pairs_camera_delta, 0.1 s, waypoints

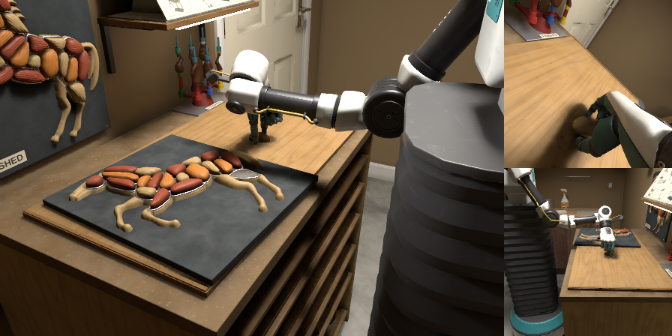R 21 -88 1096, 1 88 48, 37 -45 82, 29, tips 15 16 125, 15 77 126, 6 44 75, -10 40 66, -21 39 59. Base. Camera 471, -1 -88 -47

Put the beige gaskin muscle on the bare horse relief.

position x=+0 y=+0 z=+0 rotation rx=-0.3 ry=+0.2 rz=+0.0 grip=-13 thumb thumb_x=+0 thumb_y=+9 thumb_z=+0 index index_x=+0 index_y=-6 index_z=+0 middle middle_x=+0 middle_y=+0 middle_z=+0 ring ring_x=+0 ring_y=+0 ring_z=+0 little little_x=+0 little_y=+0 little_z=+0 | base forward=+0 left=+0 turn_left=+0.0
